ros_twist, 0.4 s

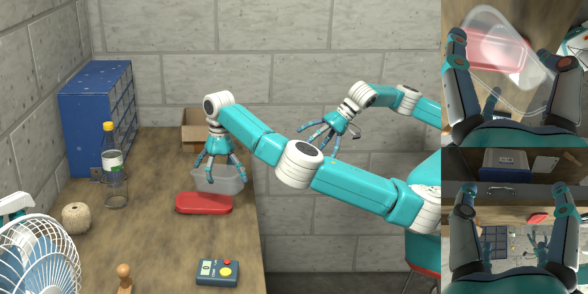R 492 113 119, 39 53 -75, -20 85 49, 126, tips 0 -73 123, 72 0 123, 0 72 123, -72 0 123. L 589 452 107, 0 0 -100, 21 -98 0, 79, tips 0 50 123, 83 0 118, 0 -43 123, -85 0 116. Camera -250 1271 744, 65 -63 -43, -70 -71 -1

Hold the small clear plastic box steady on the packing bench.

right_twist: {linear: {x: 0.080, y: 0.109, z: -0.044}, angular: {x: 0.61, y: -0.50, z: 0.09}}
right_gripper: {position: 0.126}
right_thumb: {thumb_x: 0.000, thumb_y: 0.000, thumb_z: 0.000}
right_index: {index_x: 0.000, index_y: 0.000, index_z: 0.000}
right_middle: {middle_x: 0.000, middle_y: 0.000, middle_z: 0.000}
right_ring: {ring_x: 0.000, ring_y: 0.000, ring_z: 0.000}
left_twist: {linear: {x: 0.077, y: -0.200, z: -0.003}, angular: {x: -0.01, y: 0.00, z: 1.09}}
left_gripper: {position: 0.065}
left_thumb: {thumb_x: 0.000, thumb_y: 0.000, thumb_z: 0.000}
left_index: {index_x: 0.000, index_y: 0.000, index_z: 0.000}
left_middle: {middle_x: 0.000, middle_y: 0.000, middle_z: 0.000}
left_ring: {ring_x: 0.000, ring_y: 0.000, ring_z: 0.000}
